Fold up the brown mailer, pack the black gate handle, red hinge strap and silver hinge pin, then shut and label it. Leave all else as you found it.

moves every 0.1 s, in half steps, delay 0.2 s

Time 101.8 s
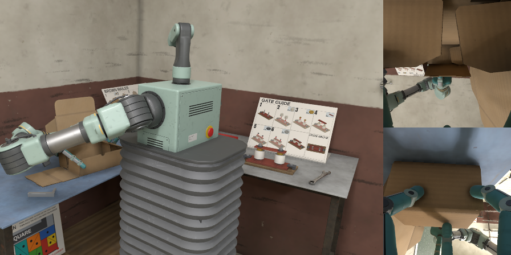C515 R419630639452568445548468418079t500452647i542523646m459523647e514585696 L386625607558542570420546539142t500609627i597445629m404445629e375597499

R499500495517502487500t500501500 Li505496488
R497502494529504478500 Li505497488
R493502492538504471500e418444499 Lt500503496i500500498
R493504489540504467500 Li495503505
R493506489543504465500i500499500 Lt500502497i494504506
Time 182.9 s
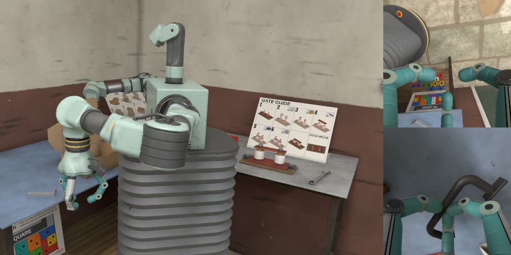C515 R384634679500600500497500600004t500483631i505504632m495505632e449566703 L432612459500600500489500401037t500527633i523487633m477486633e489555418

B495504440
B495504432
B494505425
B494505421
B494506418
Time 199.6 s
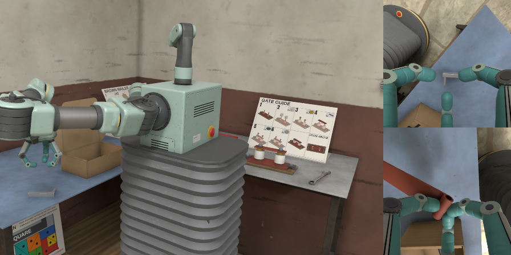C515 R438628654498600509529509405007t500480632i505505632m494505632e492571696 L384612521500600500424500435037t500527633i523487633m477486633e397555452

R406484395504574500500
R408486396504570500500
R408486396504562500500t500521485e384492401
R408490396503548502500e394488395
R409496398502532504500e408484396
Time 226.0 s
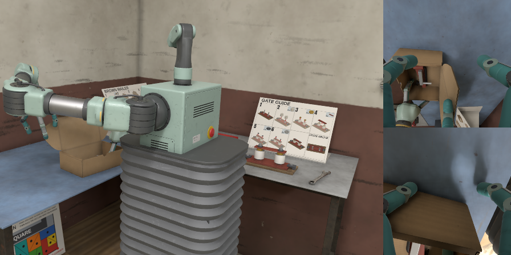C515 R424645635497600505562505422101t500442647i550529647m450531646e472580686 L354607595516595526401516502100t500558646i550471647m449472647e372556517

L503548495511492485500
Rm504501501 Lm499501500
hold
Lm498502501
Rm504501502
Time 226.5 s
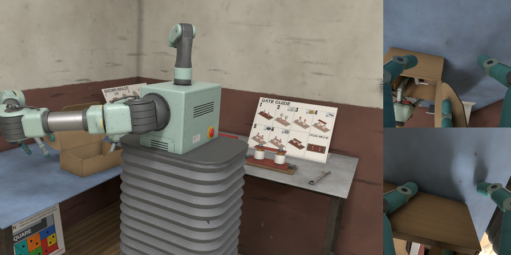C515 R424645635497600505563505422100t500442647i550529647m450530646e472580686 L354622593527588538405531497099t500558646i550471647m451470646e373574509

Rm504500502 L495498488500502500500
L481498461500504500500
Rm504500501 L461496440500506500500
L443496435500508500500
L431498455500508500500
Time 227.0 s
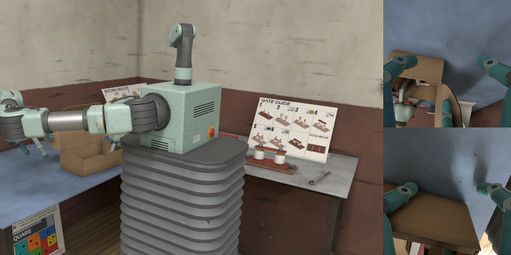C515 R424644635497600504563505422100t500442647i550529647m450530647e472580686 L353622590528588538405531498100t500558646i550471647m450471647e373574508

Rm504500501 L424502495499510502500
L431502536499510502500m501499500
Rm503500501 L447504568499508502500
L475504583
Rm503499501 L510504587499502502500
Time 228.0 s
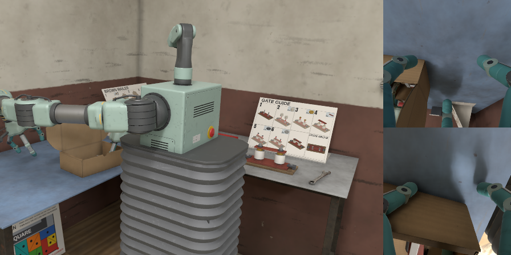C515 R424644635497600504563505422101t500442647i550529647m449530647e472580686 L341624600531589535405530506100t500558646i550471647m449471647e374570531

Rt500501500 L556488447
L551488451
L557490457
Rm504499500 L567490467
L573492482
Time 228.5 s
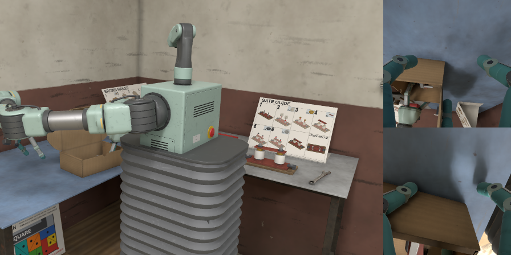C515 R424644635498600504563505422100t500442647i550529647m450529647e472580686 L353623590530589536405530506100t500558646i550471647m449471647e373573510

L572492500
Rm503498501 L566494518m500497499
L560494532m498494499
L550496545m496492499
L540496551m495491500
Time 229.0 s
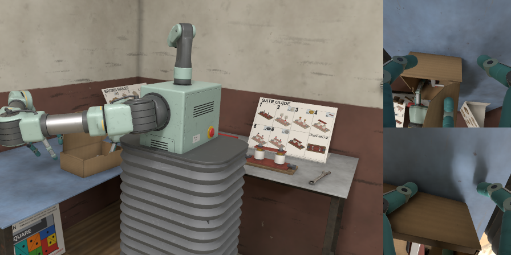C515 R424645635498600505563505423099t500442647i550529647m451530646e472580686 L367622588530589536405530505096t500558646i550471647m454477646e374575501

Rm501497502 L528498555m494491500
L517500551m493493500
L508500535
L499498509m495498499
L489492475m496500499
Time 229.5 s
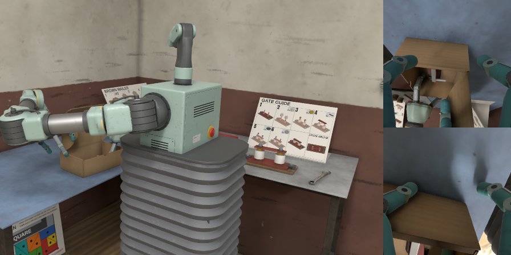C515 R425645635498600504563505423100t500442647i550529647m450529646e472580686 L373622598531588536405531506101t500558646i550471647m450467647e373577508

Rm501497501 L477490452
L465492441m498502500
R503490499 L455496446m499503500
R502448501 L445502459m499503500
R502404501 L445502471m501503500
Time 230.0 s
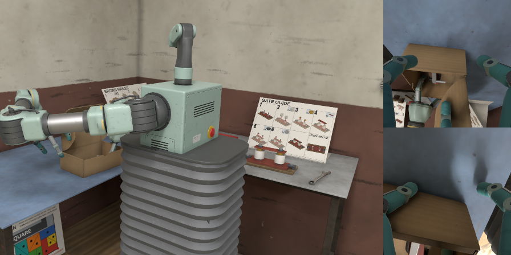C515 R425644635498600504563505423100t500442647i550529647m450529647e472580686 L369621591530588536405530506102t500558646i550471647m447467646e373576505

R502370501m500501500 L457500475m503502500
R503380518499494502500m499502499 L492498470494498503500
R504422560491478504500 L552496466480492507500
R504466604482470508500 L609496468465484512500
R503492631477478512500 L647496486456478516500
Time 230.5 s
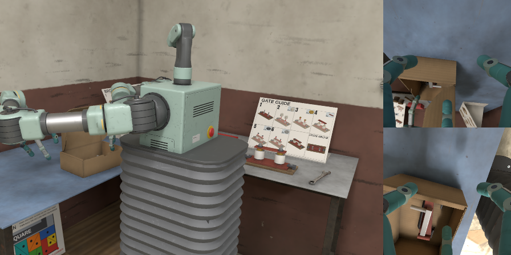C515 R424625637498600506565506424099t500442647i550529647m451528647e470568686 L360622584530589534405530505100t500558646i550471647m449471646e373574501

R497496637476498514500 L659498509452470519500
R492492629476524509500 L659502532452462519500
R485490621476542505500 L648504544455458518500
R481488612476552502500 L623506543462462517500
R478488605476558502500 L588504532473470514500
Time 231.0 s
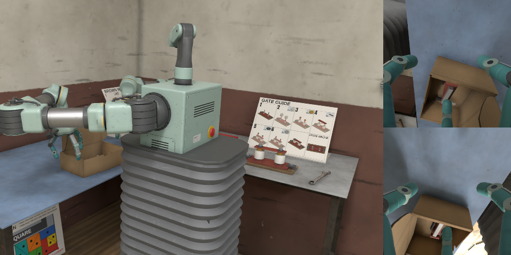C515 R423622663490599489567498426100t500442647i550529647m450529646e493567696 L390622584514599508404516477100t500558646i550471647m450471646e373569506

R472488597472560500500 L550502517
R457494570469552501500 L520500505495492501500
R435506513466534506500 L505498499
R423518465468514511500
R430522441476502514500
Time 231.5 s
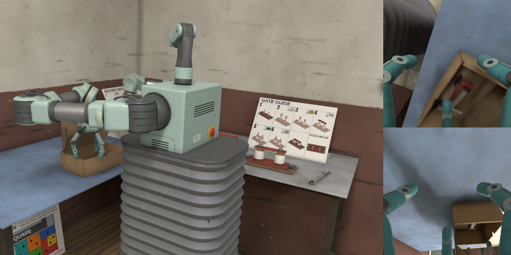C515 R417621683482595473533480408100t500442647i550529647m450529646e498570697 L405623589506600495408504460100t500558646i550471647m450471646e373567528

R451516449484496512500
R475506467
R491500483
hold
hold
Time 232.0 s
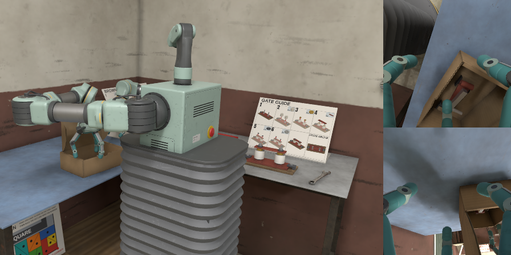C515 R404624674475588460534469411100t500442647i550529647m450529646e490577694 L404623589507600495408504460100t500558646i550471647m450471646e373567528

hold
hold
hold
R502496497 L500498496
L499498495
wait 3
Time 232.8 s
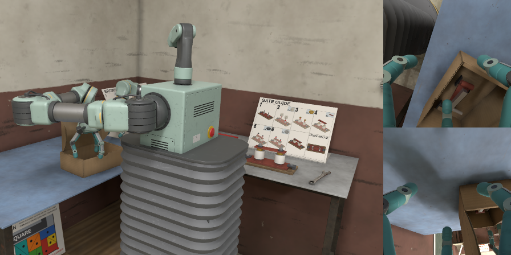C515 R404624674475588460534469411100t500442647i550529647m450529646e490577694 L404623589507600495408504460100t500558646i550471647m450471646e373567527

R518490492 L504536498500498500500
R535484488502498501500 L505574499
R535484488 L506606497
R524490491500498500500 L505606499
R532494489 L505586496
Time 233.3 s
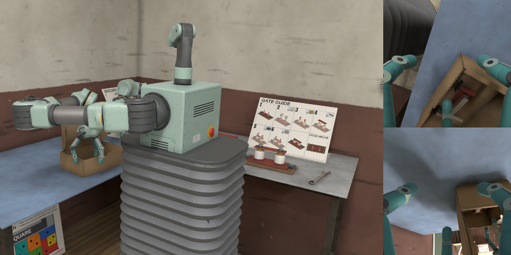C515 R408623673475588460534470411100t500442647i550529647m450529646e492577695 L405631589507600495409504459100t500558646i550471647m450471646e373571527

R550498481 L503560495
R561498466 L502528497
R558498452 Lm500500501
R541500441 L503508495497498501500
R524500435 L500508496
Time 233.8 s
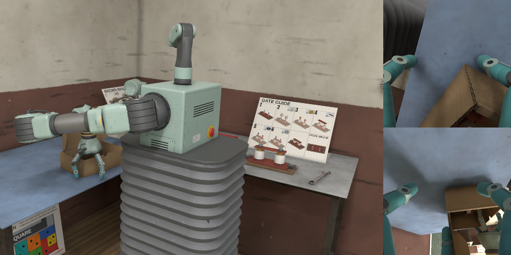C515 R417622669475588460534470411100t500442647i550529647m449528646e500577697 L405645589507600496409505459099t500558646i550471647m450471645e375582527

R506500430m500505500 Lm498500502
R492498430m498507500 Lm497500502
R475498435m496509500
R464496442m496510500 Lm496500502
R457496454m495509500 Lm495501501
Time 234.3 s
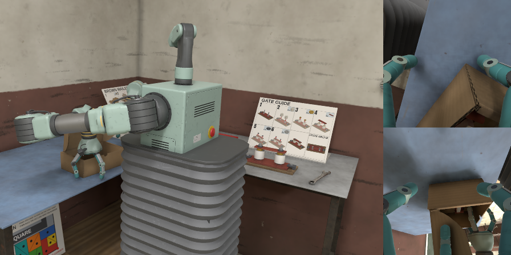C515 R420623657475588460534470411096t500442647i550529647m453524646e503579697 L405644589507600497409505459098t500558646i550471647m452471646e375582526

R455496467m495506500 Lm495501501
R465498480 Lm495501501
R484498491 Lm495501501
R516498509m497500499
R541498526 Lm494501501
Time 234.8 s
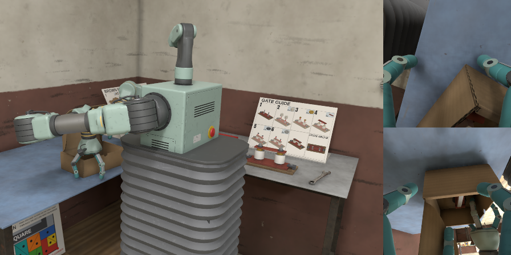C515 R412623649475588460535469411101t500442647i550529647m450533647e493580695 L405644589507600497409505459099t500558646i550471647m451470646e375582526

R551498543m498498499
R546498557m498497500 L502502497m494502501
R527498564m499497500 L501464498m494502501
R511492562501500498500m500497500 L498420499m494501501
R497464542506498494500m502498500 L499378502m499500500
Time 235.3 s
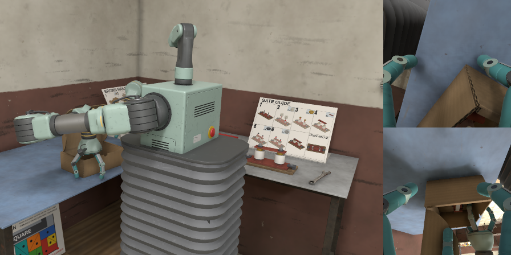C515 R420623657475588460535470411102t500442647i550529647m448531646e501579697 L405644589507600497409505459099t500558646i550471647m450471647e375582526

R492432521512498491500 L496364495498502499500t500505500i505497500m499497499
R491420504515498490500 L467376481508510491500t500513500i512493500m492492499
R492430498512500491500 L430396466517520482500t500514500i512493500m491492499
R494458494507500492500 L402412457525528473500m493495500
R496480495 L393418457528532472500
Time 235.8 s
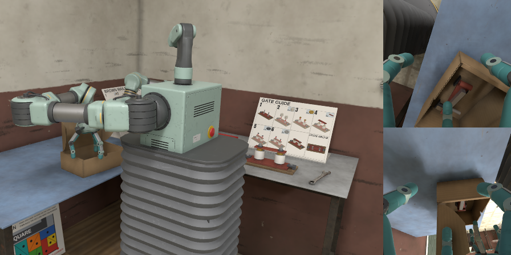C515 R419613665480591465534473410100t500442647i550529647m449529646e500572698 L402621588509600497408507461117t500567647i557467647m442467647e373568526

L391420465528532475500
L391420476528530479500i501500500
L387424499523530488500
L382428524516530496500
L384436553510528503500
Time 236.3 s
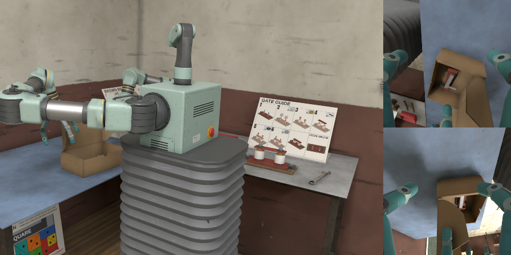C515 R419610664482593467533474409100t500442647i550529647m449529646e497569697 L379604581528595512406530486130t500573646i563464647m437464647e373560506

L390448575504526509500
L415474599508530509500
L444504616515536506500
L494542619525538496500
L536570609532538489500
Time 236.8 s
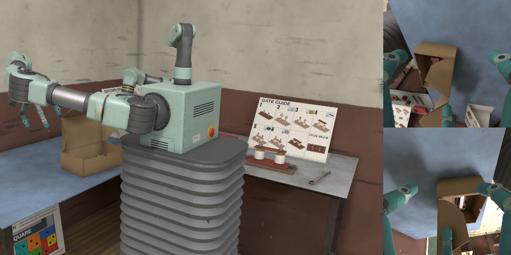C515 R419610664482593467533474409100t500442647i550529647m449529646e497569697 L356593595530594513405529509130t500573646i563464647m437464647e374548523

L558576584531532486500
L556564563528524488500
L537538535518514492500
hold
hold
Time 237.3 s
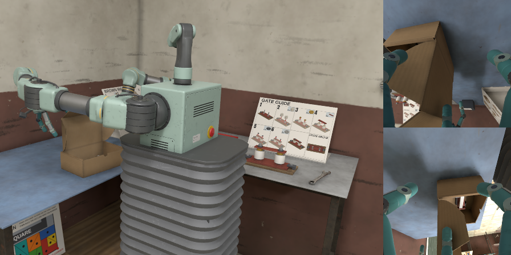C515 R419610664482593467533474409100t500442647i550529647m449529646e497569697 L363605616542588523413531538130t500573646i563464647m437464647e377558542

hold
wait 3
L505498496
hold
hold
hold
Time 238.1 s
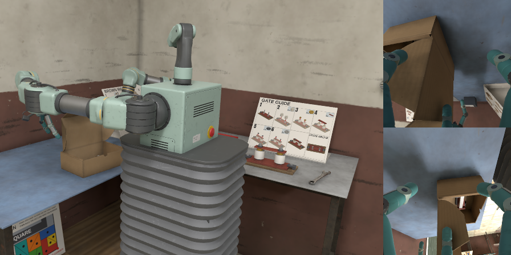C515 R419610665482593467533474409100t500442647i550529647m449529646e497569697 L364607617543587525414531540130t500573646i563464647m437464647e377561542

R505496496502502501500 L504498498500502500500
R509496492 L505498499501504498500
R512496479502504501500 L520498502
R511498465 L536498502
R509502448 L551502504
R513508438 L555508502
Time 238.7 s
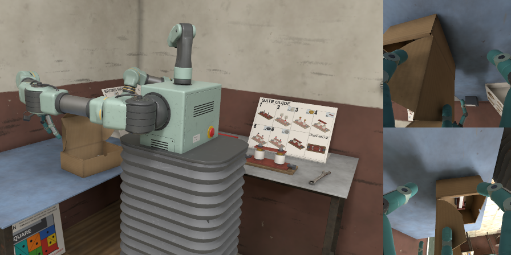C515 R420610663481593468532475409100t500442647i550529647m449529646e498569697 L366607618544587524415532541130t500573646i563464647m437464647e377561543

R519516444 L551512495503506502500
R524520458 L545514489506512501500i499499500
R529526470 L540516484507516500500
R531530474 L538522483505520496500
R531536474 L540534484498528487500m501498500
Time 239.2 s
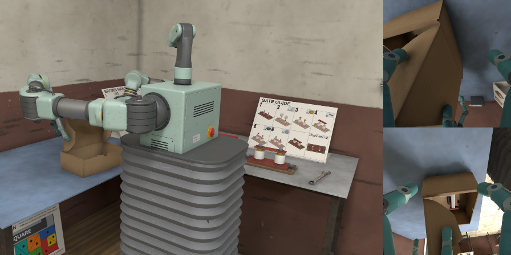C515 R423613653481593468532475409099t500442647i550529647m450529646e498571697 L376609618544587524416530545130t500573646i564464647m436465647e375564538

R531538479 L539542485491534479500i498498500m501497500
R530534492m499500501 L533544491486534473500m502497500
R535518507501500498500 L528540495483530474500m503497500
R554474506507510495500m498501500 L523534497484526477500
R574428492517520491500m499500500 L521530496484524479500i498500500m504499500
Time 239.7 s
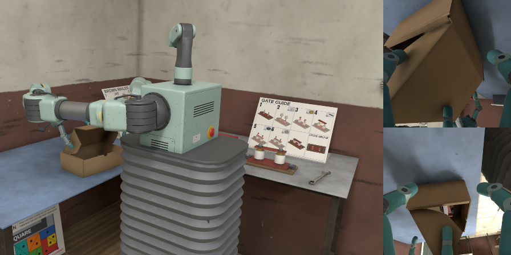C515 R430620649481593468532475409099t500442647i550529647m451529647e503576698 L383617615559580511432542560132t500573646i564463646m434463646e376568542

R580398461524528491500 L516518496490516485500m504500501
R571398430528530488500 Lm505501501
R537418401529534489500e385424479 Li498501501
R497442381531536490500 Li498501501m504501501
R458470376530536492500 Li498501501
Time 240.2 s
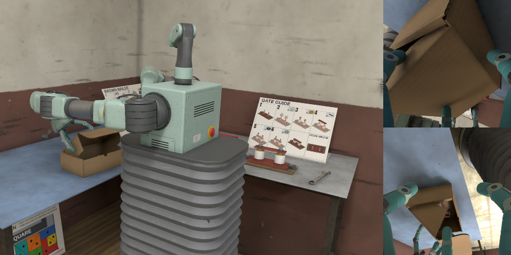C515 R444606644482597483516486402100t500442647i550529647m449529647e507567699 L386621615569572496446555563131t500573646i564462646m436462646e382570556

R435492384526532494500 Lm504501502
R434504406523526497500 Li498501501m504502502
R448506430517520498500
R471502458
R489500480504506500500 Li498502500m505503501
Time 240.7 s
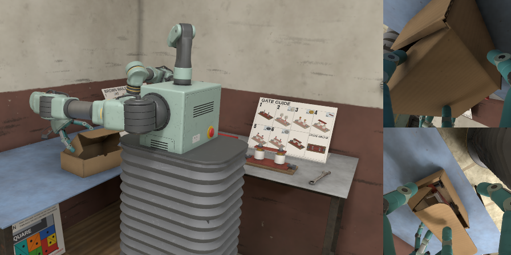C515 R434602622486599508492506401100t500442647i550529647m449529647e468554684 L386621614569572496446555563131t500573646i563463647m436462646e383570557

hold
Lm505503501
L504500498i499501500
Lm505503502
Li499501501m505503502
R504498498
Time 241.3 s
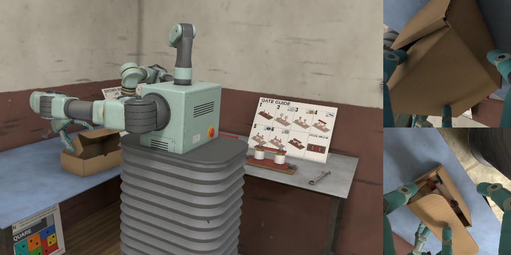C515 R432602618487598511487510401100t500442647i550529647m449529647e459552678 L386621614569572496446555563130t500573646i563464646m437463646e383570556

R518504489499500502500
R529514482497500501500 Lm505503501
R526528483
R511540493 L506498497m504503501
R493544505 Li498501500
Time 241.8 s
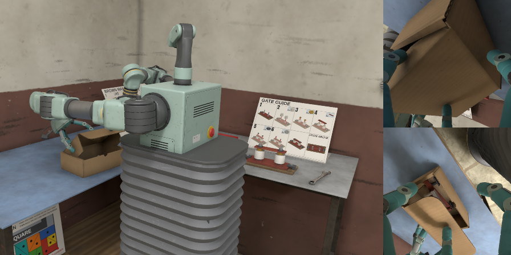C515 R434604617486598510488509401100t500442647i550529647m449529647e459554677 L386621614569572496446555563130t500573646i563464647m438464647e383570557

R483540513
R476532518m501500499 Lm502502500
R472524521
R471516522 Lm502501500
R474508522m498498500 Lm501501500
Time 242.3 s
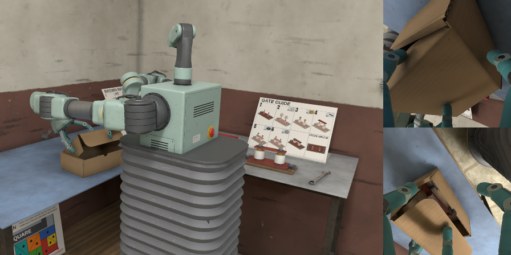C515 R432612618486599510488508401099t500442647i550529647m451530647e459560679 L386621614569573496446555564128t500573646i564464646m438465647e383570556

R482502515 Lm501500501
Rm496498500
Rm495497500 Li498500501
Rm494497500 L506500497m501500500
Rm493497500 Lm501499500
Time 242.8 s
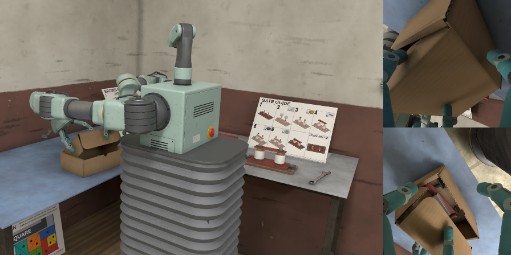C515 R428614622487599510488508401098t500442647i550529647m453530646e462561680 L386621614569572496446555563129t500573646i563464646m438465647e383570556

hold
Rm493497500
hold
R501500498m493497500 L506500497498504503500i498500500m501498500
R505510496m492497500 L506502494497512510500
R508518493 L506504494494520515500
R510524490m492497500 L507506492493524519500i499500500
